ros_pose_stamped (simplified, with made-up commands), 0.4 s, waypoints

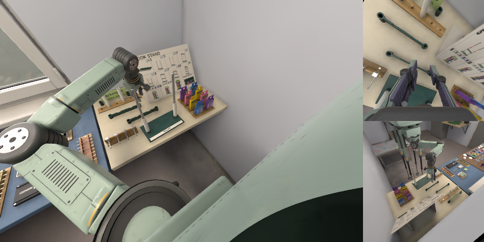R 804 -144 153, 34 -7 -94, 49 -84 24, 30. Base. Camera 219 -42 591, 53 -35 -77, -56 -83 0
pose: {position: {x: 0.8040, y: -0.1439, z: 0.1533}, orientation: {x: 0.946, y: 0.270, z: 0.156, w: 0.083}}
gripper: {position: 0.0298}
base: {forward: 0.0000, left: 0.0000, turn_left: 0.000}

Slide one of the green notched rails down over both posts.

pose: {position: {x: 0.8467, y: -0.0865, z: 0.1227}, orientation: {x: 0.876, y: 0.470, z: 0.093, w: 0.051}}
